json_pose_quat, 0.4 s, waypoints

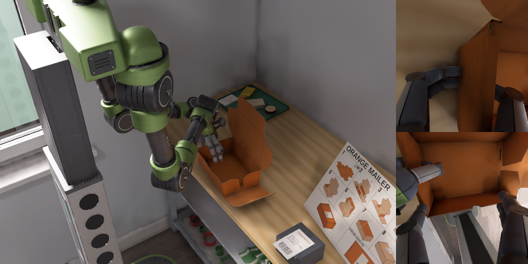R 423 56 112, 3 -23 -97, -11 -97 22, 126, tips 0 -75 145, 12 73 147, -12 74 147. L 516 121 12, 29 -31 -90, -16 -95 27, 8, tips 0 15 128, 12 -9 130, -12 -10 130. Base. Camera -287 -1188 1296, 37 70 -60, 86 -51 -6
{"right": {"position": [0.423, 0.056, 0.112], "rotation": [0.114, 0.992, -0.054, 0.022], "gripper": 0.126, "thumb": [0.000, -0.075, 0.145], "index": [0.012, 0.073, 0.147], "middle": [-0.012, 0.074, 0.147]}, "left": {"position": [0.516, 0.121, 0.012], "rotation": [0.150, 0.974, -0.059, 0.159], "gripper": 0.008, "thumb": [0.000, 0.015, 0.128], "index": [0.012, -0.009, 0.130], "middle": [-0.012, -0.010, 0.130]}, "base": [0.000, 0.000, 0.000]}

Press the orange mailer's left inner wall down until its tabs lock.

{"right": {"position": [0.422, 0.052, 0.099], "rotation": [0.122, 0.991, -0.053, 0.020], "thumb": [0.000, -0.075, 0.146], "index": [0.012, 0.074, 0.147]}, "left": {"position": [0.516, 0.121, 0.010], "rotation": [0.151, 0.974, -0.059, 0.158], "gripper": 0.000, "thumb": [0.000, 0.012, 0.127], "index": [0.012, -0.007, 0.129], "middle": [-0.012, -0.009, 0.130]}}
